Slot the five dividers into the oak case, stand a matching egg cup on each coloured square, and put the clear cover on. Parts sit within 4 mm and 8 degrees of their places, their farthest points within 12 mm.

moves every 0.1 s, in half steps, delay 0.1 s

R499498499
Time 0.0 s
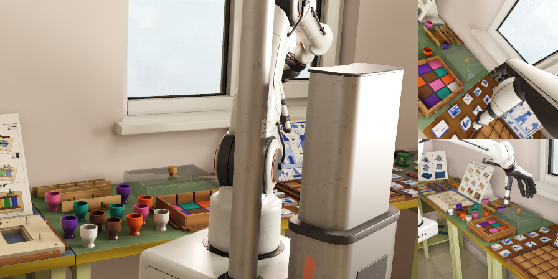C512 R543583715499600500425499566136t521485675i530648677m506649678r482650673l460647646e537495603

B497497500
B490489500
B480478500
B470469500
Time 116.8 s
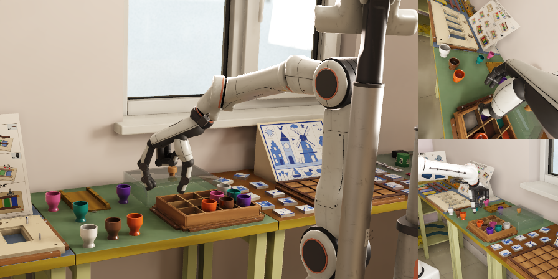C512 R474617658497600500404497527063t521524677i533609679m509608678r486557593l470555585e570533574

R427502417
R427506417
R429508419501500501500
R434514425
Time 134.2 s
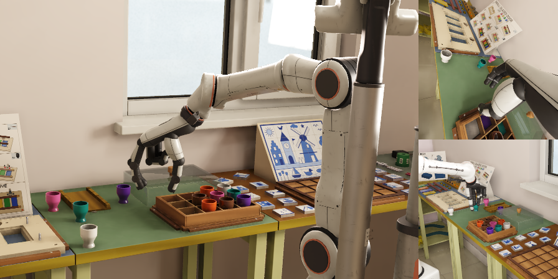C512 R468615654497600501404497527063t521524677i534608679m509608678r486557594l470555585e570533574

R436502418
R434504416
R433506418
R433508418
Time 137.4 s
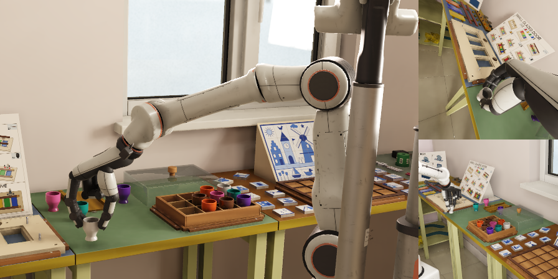C512 R436626615496600500404496527032t521538677i534591678m509591678r486557591l470556582e564534574

R579472560t501511497i499493498m499495498r500500496
R588482566t501512497m499495498r500501496l500501497
R590492569r500501496l500501497
R589496568r500501496l500501497
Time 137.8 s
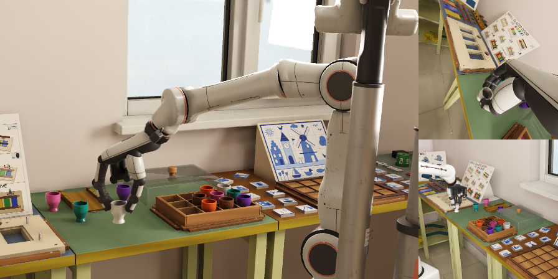C512 R452619627496600500404496527031t521539676i534591678m509591678r486557586l470557577e574533570

R592498571r499501496l500501497
R592500571
R589502571r499502498l500501498
R586502568
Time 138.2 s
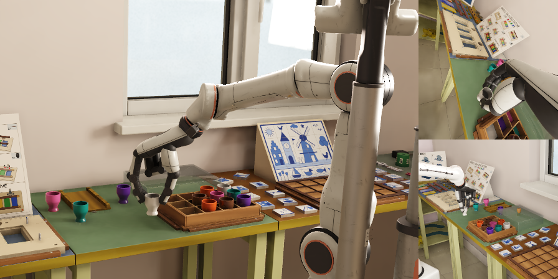C512 R471619642495600500404495527031t521539676i534591678m509591678r486558581l469559574e578534566

R585504566
R571506554r500502499
R558506542
R536506527
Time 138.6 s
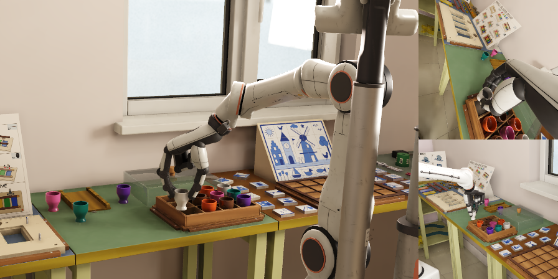C512 R488619656495600500404495527031t521539676i534591678m509591678r486560580l469559572e576534565

R516504512
hold
hold
hold
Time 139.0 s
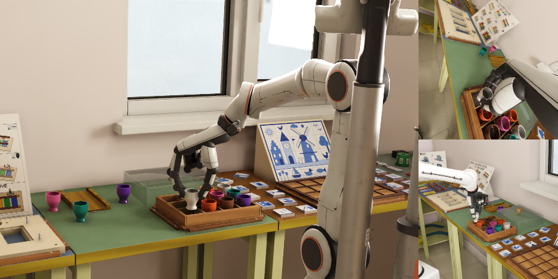C512 R493620659496600500404496527031t521539676i534591678m509591678r486561580l469559572e575534566

hold
hold
R501500501
hold
hold
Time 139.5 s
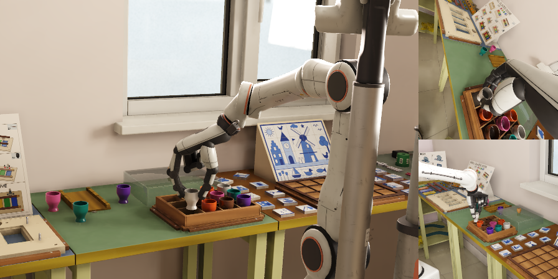C512 R493620659497600501404496527031t521539676i534591678m509591678r486561580l469559572e575534566

R500498500
Rt500512497i499493498
R500500500
R500510497
R500522497
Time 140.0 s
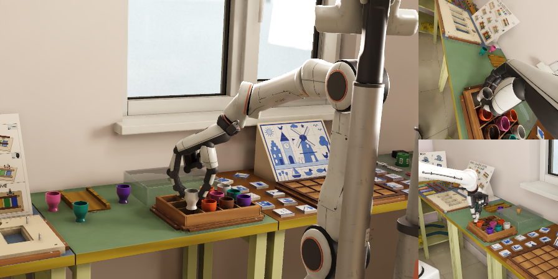C512 R493620659497600501404496527031t521539676i534591678m509591678r486561580l469559572e575534566

R501526499
R501528499
R501522499
R501516499
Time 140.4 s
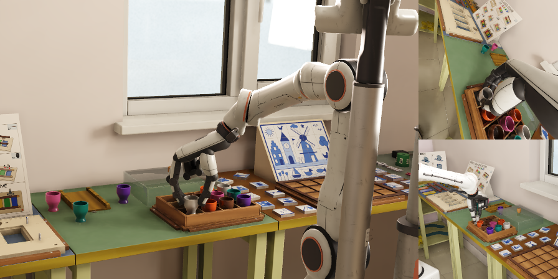C512 R493626659497600500404497527031t520538676i534591678m509591678r486561580l469559572e574533567

R500510500
R500506500
hold
hold
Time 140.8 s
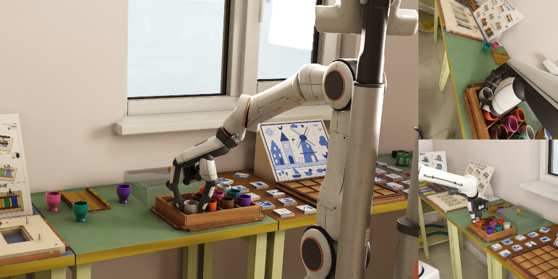C512 R493629659497600500404497527031t520538676i534591678m509591678r486561580l469559572e574533568

hold
R503500500t501506499i500497499m500497499
R503502500t500501500i500499500m500499500
Rt500499500i500501500m500501500
R500500500t500498500i500501500m500502500
R500498500t500497500i500502500m500502500
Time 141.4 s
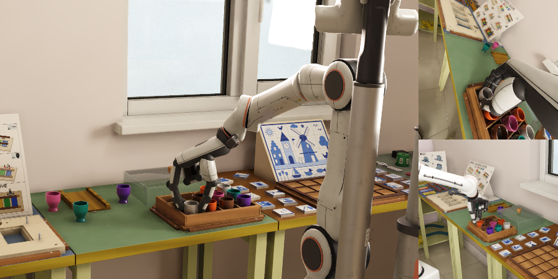C512 R493629659497600501404497527033t520538676i534592678m509592678r486561580l469559572e574533568

R500492500t500497500i500503500m500503500
R500474500t500490500i500510500m500509500r500497504l501498504
R497458503t501486500i500514500m500514500r500496505l500498504
R482456513500502500500t501491500r500498508l501497508
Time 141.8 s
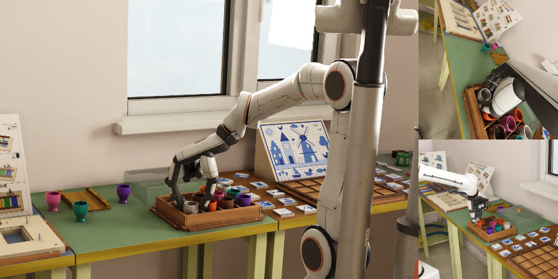C512 R493625659496600501404496527048t520530676i534600678m509600678r486559582l469558574e574533568

R462462529500504500500r500499505l500499505
R441474545500504500500l501500504
R425480560500506500500r500500503l501500502
R416490566500506500500r500500503l501500502
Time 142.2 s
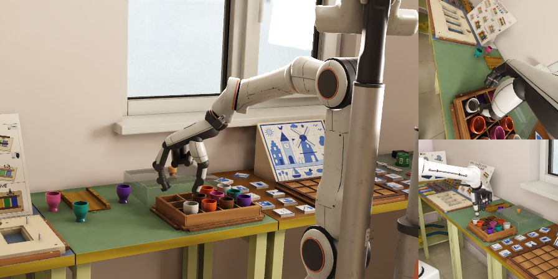C512 R483618667497600501404497529063t521524676i534608678m509608678r486557588l469556581e571533573

R415494567501506501500r500500503l500500503
R415498567503506503500r500500503l500500502
R418498564503506503500r500500503
R413502565503506503500l501499501
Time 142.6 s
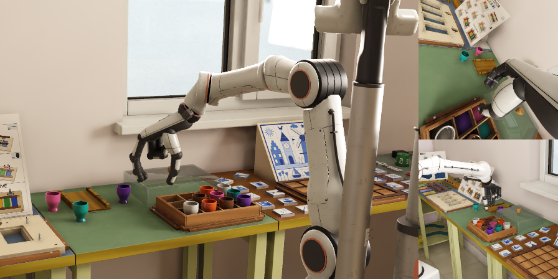C512 R465617681498600500406498533063t521524676i534608678m509608678r486557593l469556584e560536590

R416508566503508503500
R424516559
R435520551504506504500
R457528533
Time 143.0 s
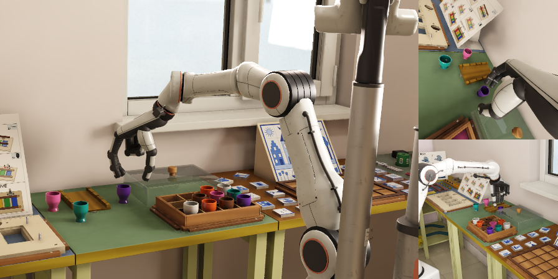C512 R448620695498600500407498537063t521524676i534608678m509608678r486557594l470555585e546545605

R479528516
R494518505503502503500
hold
hold
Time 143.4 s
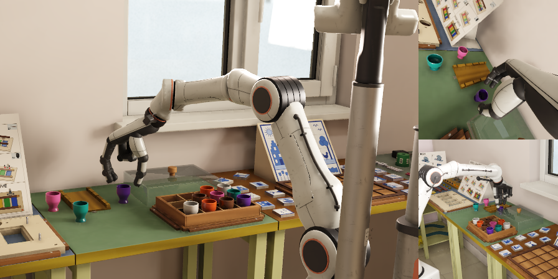C512 R443625698497600501408497539063t521524676i534608678m509608678r486557594l470555585e542549610

hold
hold
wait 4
R503508500t500505501i500494500m500495500
R504520499
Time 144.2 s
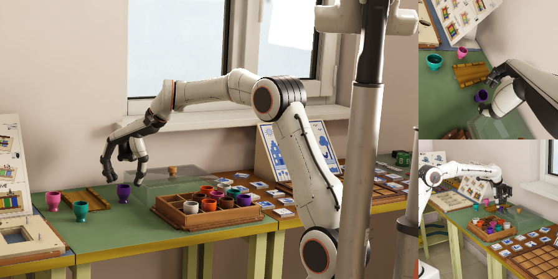C512 R443625698496600501408496540062t521524676i534608678m509608678r486557594l470555585e542548609

R503526497t500505500i500494500m500495500
R501522499t500505500i500494500m500495500
R500514500t500505500i500494500m500495500
R501510499t500504500i500493500m500495500
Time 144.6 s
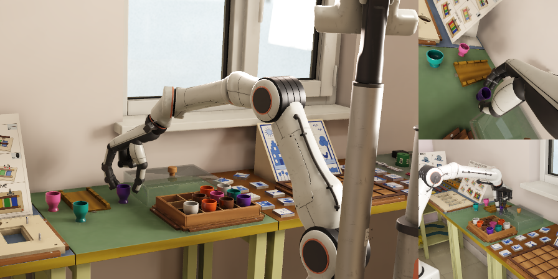C512 R443630698497600501408496540047t521531677i534599678m509601678r486557594l470555585e542549610

R501504499t500505500i500494500m500495500
Rt500505500i500493500m500495500
Rt500505500i500493500m500495500
Rt500501500i500498500m500495500
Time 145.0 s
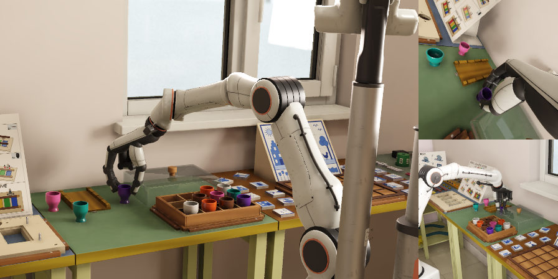C512 R443631698497600501408496540035t521536677i534591679m509594678r486557594l470555585e541549610

Rm500495500
R501494499m500495500
R503476497500498500500i499499499m500494499
R506454497t500508499i499495499m500499499r500500499l500500499
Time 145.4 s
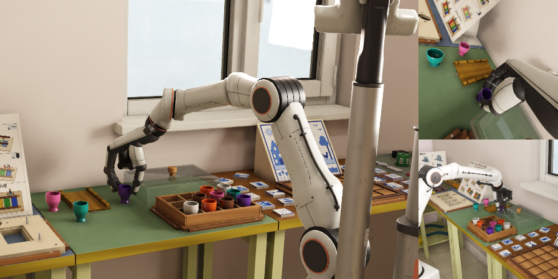C512 R443630698497600501408496539033t521535677i534591679m509589679r486557594l470555585e541549610

R519434491500496500500t500513497i499493498m500498498r500500496l500501497
R535428479500496500500t500513497l501501496
R557436464500494500500t501512497m500496498r500500496l501501496
R573452452500494500500t502512497i499493498m500495498r500500496l501501496
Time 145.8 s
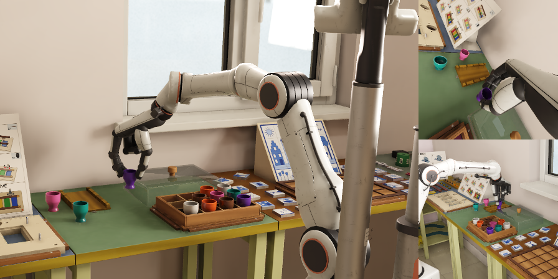C512 R448617695496600502407496537031t521538677i534590678m509590678r486557590l470556581e545546606

R586470446499494499500t502513497i499492498m500494498r500500496
R592484443497494500500t502514497r500501496l500501497
R593498442497492500500r500501496l500501497
R593506442497492497500r500501496l500501497
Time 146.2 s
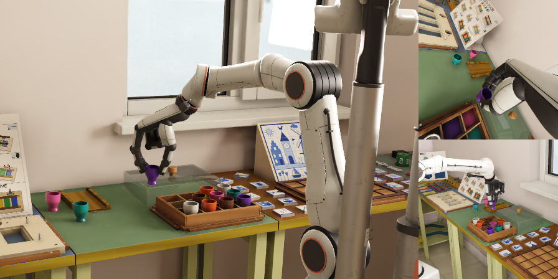C512 R467612684495600502406495533030t521538677i534590678m509589678r486558585l470558577e558538593

R587516445497494497500r499501496l500501497
R577526451497494497500
R555534466497494497500r499502498l500501498
R529536482
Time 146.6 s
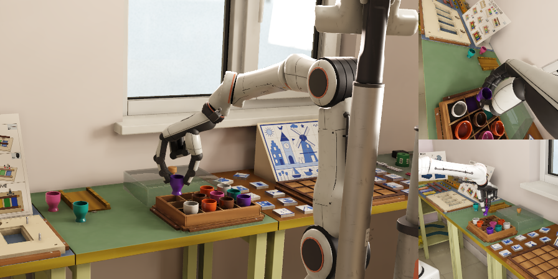C512 R484616673495600502404495528030t521538677i534590678m509589678r486559581l469559573e568534579

R512524492
Rr500502499
hold
hold
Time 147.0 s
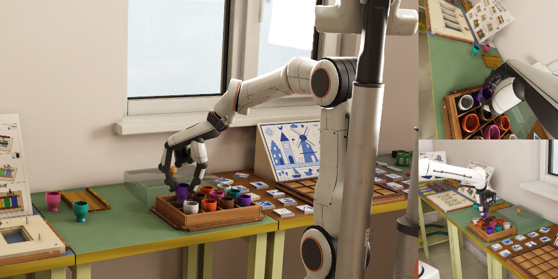C512 R486620671496600501404496527030t521538677i534590678m509589678r486561580l469560572e569534578

R500510500
R500520500
R500528500
R501528501
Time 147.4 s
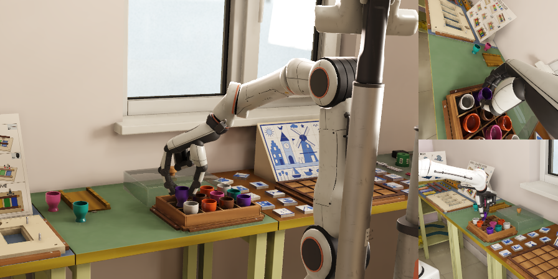C512 R486623671496600501404496527030t521538677i534590678m509589678r486561580l469559572e568534579

R501524499
R501516499
R501510499
R500506500
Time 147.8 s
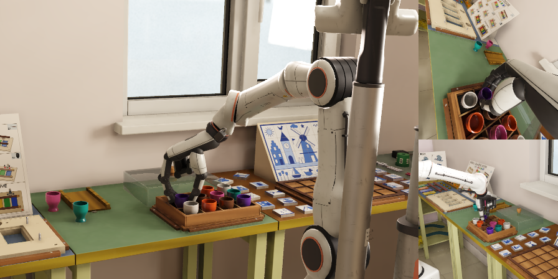C512 R486628671496600501404496527030t521538677i534590678m509589678r486561580l469559572e568534580

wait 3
R501500499t501507499i499496499m500497499
Rt500499500i500499500m500499500
Ri500501500m500501500
Rt500498500i500502500m500502500
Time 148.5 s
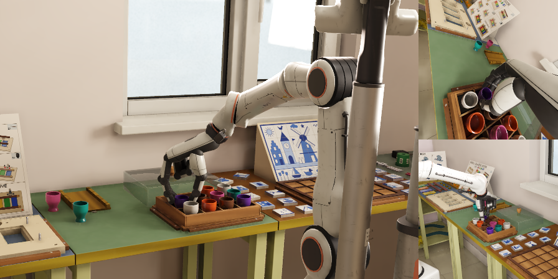C512 R486629671496600501404496527031t521537677i534590679m509589678r486561580l469559572e568534580

R503498500t500498500i500502500m500502500
R503492500t500497500i500502500m500503500
R500474500t501491500i500510500m500510500r500497504l501497503
R494456497t501486500i499514500m500515500r500496505l501497505
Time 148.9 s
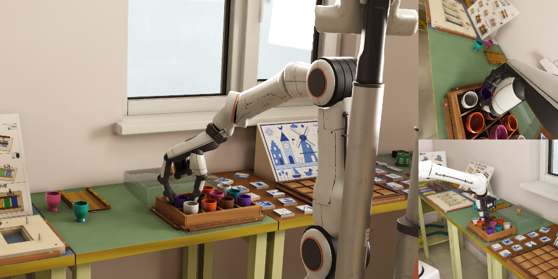C512 R486628671497600501404497527036t521535677i535593679m509592678r486561580l469559572e568534580

R473454492t500490500i499513499m500513500r500497509l501497508
R448462488t500496500r500499507
R422474482t500501500r500500506l501499504
R403482477r500500503l500500503
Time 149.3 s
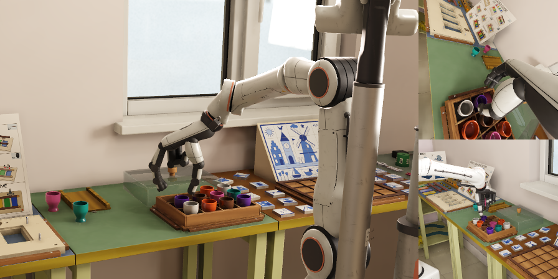C512 R480620670496600501404496527063t521523677i534608678m509608678r486557589l470556580e568534579

R394490473r500500503
R391492472l500500502
R392496474r500500502
R392500474l501500501
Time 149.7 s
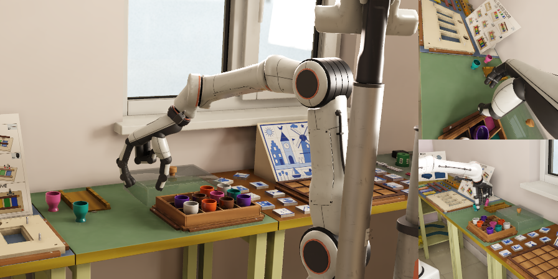C512 R458617665498600500404498527062t521525677i534609678m509608678r486557593l469555583e560535585

R394504473
R395506474
R399514476
R416522479
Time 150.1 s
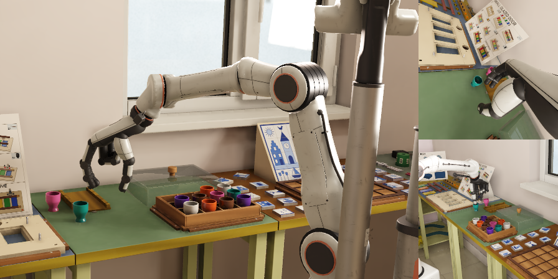C512 R434618659498600500404498527062t521525677i534609678m509608678r486557594l470555584e548539591

R444528486
R471530492
R492518497
R500506500
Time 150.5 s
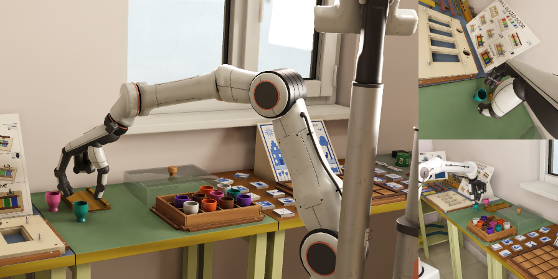C512 R421624656498600500404498527062t521525677i534609678m509608678r486557594l470555584e539543594

hold
hold
hold
hold
